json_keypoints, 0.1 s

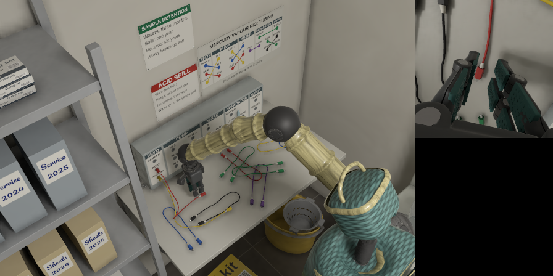R 794 23 69, -1 -5 -100, 99 -16 -1, 26. Base. Camera -166 687 1539, 56 -44 -71, -67 -74 -7
{"arm": {"points": [796.2, 29.4, 188.9, 772.0, 26.6, 69.2, 817.0, 19.4, 69.0]}, "base": [0.0, 0.0, 0.000]}

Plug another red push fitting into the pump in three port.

{"arm": {"points": [795.6, 28.5, 169.7, 770.9, 26.9, 50.1, 815.7, 18.6, 49.6]}, "base": [0.1, 0.0, 0.000]}
